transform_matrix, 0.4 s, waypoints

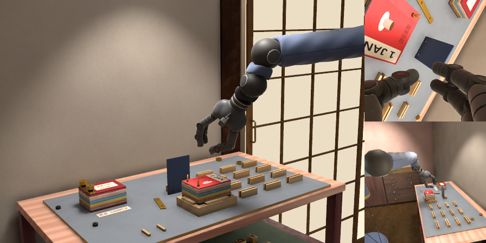R 536 -706 198, 54 -32 -78, 76 -19 62, 18, tips 0 -21 177, 15 20 178, -15 19 178. Base. Camera 377 673 552, 17 -97 -20, -99 -17 -2
matrix: 0.346 0.764 0.544 0.536 0.928 -0.193 -0.320 -0.706 -0.140 0.615 -0.776 0.198; gripper: 0.018; thumb: 0.000 -0.021 0.177; index: 0.015 0.020 0.178; middle: -0.015 0.019 0.178
base: 0.000 0.000 0.000

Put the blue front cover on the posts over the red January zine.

matrix: 0.557 0.823 0.109 0.601 0.780 -0.474 -0.409 -0.725 -0.285 0.313 -0.906 0.196; gripper: 0.019; thumb: 0.000 -0.022 0.177; middle: -0.015 0.020 0.178
